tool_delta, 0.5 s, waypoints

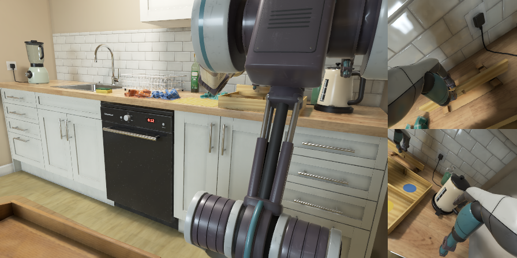R 654 24 1104, 0 100 0, 48 0 88, 119, tips 21 -14 152, 30 130 154, 6 130 155. L 397 132 1622, -1 100 0, -48 0 -88, 2, tips 21 -46 153, 29 -68 155, 6 -69 154. Base. Camera 1128, 1 25 97, 100 -3 0

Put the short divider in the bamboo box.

R500500500 L503509456499500500498t503474489i500520492m501508496
